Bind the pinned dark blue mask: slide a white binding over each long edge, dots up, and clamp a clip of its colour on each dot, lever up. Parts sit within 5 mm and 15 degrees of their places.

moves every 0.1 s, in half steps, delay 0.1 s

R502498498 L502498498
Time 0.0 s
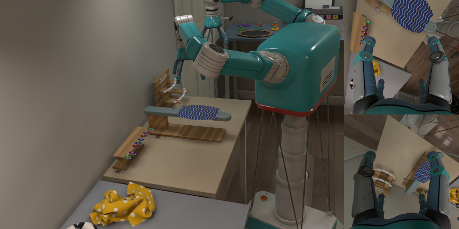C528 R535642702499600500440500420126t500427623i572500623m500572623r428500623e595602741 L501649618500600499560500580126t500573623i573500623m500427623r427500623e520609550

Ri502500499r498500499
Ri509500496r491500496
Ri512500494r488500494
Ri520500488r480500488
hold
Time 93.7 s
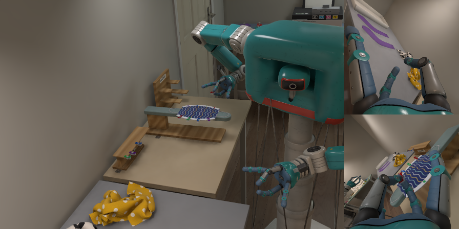C528 R534695669430509429500599513000t500493622i575500622m500506621r419500620e527634712 L546683472409509459491400496018t500516623i595500610m500484623r404500609e653648463

R543556533500488500500
R518560512500494500500
R500556498
R494540492500500500500
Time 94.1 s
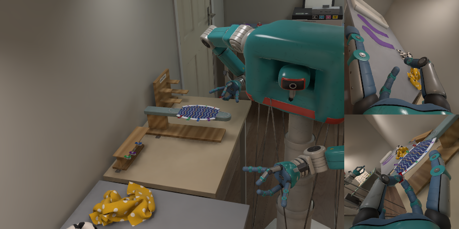C528 R540708672435508425499599512000t500493622i575500622m500506621r419500620e535643714 L546683472409509459491400496018t500516623i595500610m500484623r404500609e652647464

R494520492
R496508496
Rm500472477
R500498500
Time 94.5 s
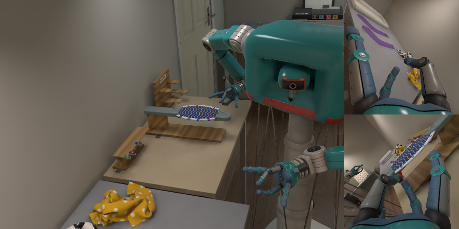C528 R539711671435508425499599512000t500493622i575500622m500506621r419500620e535646713 L546683472409509459491400496018t500516623i595500610m500484623r404500609e652647464

hold
hold
R498498498
R496498494500498500500
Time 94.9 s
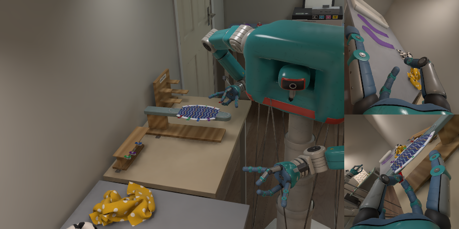C528 R539711671435509425499599512000t500493622i575500622m500506621r419500620e535645713 L546683472409509459491400496018t500516623i595500610m500484623r404500609e652647464

R494500492
R492500492
R492500494
R492498494
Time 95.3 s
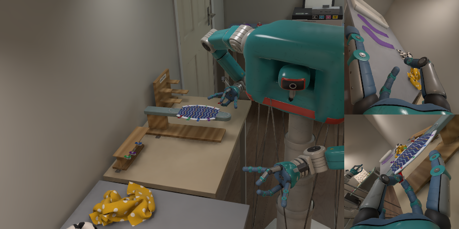C528 R537712670435509424499599512000t500493622i575500622m500506621r419500620e534645713 L546683472409509459491400496018t500516623i595500610m500484623r404500609e652647464

R492498492
R494500492
R494500492500498500500
R494500492
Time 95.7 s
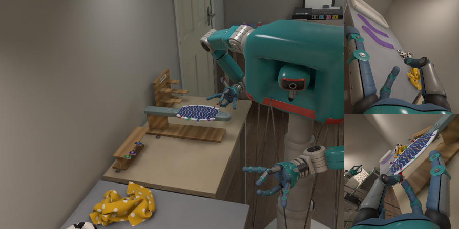C528 R536712668436509424499599512000t500493622i575500622m500506621r419500620e533645712 L546683472409509459491400496018t500516623i595500610m500484623r404500609e652647464

R492500492
R492500492
R492498492
R494498492t500524481m500473478
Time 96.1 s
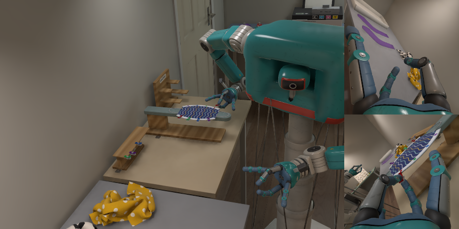C528 R534712666436509424499599512000t500493622i575500622m500506621r419500620e532645712 L546683472409509459491400496018t500516623i595500610m500484623r404500609e652647464

R494498492
R494498494
R492498494
R492498492
